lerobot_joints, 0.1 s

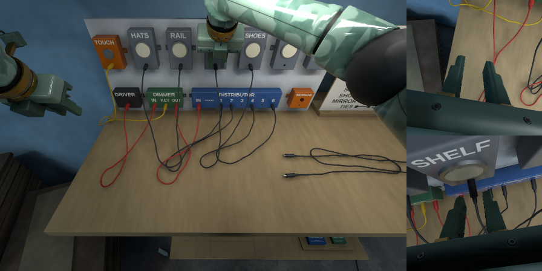R joints 108 5 -86 53 99 -93 78, 698 -38 234, 52 1 -85, -1 -100 -2, 24. L joints 138 67 -122 122 102 -81 79, 507 320 202, 52 1 -85, 0 -100 -1, 27. Torso joints 309. Base. Head 0 45. Camera 159 1 467, 71 0 -71, 0 -100 0
{"right_j1.pos": 107.8, "right_j2.pos": 4.5, "right_j3.pos": -86.0, "right_j4.pos": 53.0, "right_j5.pos": 99.3, "right_j6.pos": -93.2, "right_j7.pos": 78.5, "right_grip.pos": 22, "left_j1.pos": 137.8, "left_j2.pos": 67.4, "left_j3.pos": -121.7, "left_j4.pos": 122.0, "left_j5.pos": 102.2, "left_j6.pos": -81.0, "left_j7.pos": 78.9, "left_grip.pos": 24, "t1.pos": 309.4, "forward.pos": 0.0, "left.pos": 0.0, "turn_left.pos": 0.0, "pan.pos": 0.1, "tilt.pos": 45.0}

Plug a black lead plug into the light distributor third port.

{"right_j1.pos": 111.0, "right_j2.pos": 13.2, "right_j3.pos": -87.0, "right_j4.pos": 72.4, "right_j5.pos": 104.5, "right_j6.pos": -97.8, "right_j7.pos": 88.0, "right_grip.pos": 7, "left_j1.pos": 137.6, "left_j2.pos": 67.3, "left_j3.pos": -121.8, "left_j4.pos": 122.0, "left_j5.pos": 101.9, "left_j6.pos": -80.8, "left_j7.pos": 79.0, "left_grip.pos": 24, "t1.pos": 310.9, "forward.pos": 0.2, "left.pos": 0.1, "turn_left.pos": 0.0, "pan.pos": 0.1, "tilt.pos": 45.0}
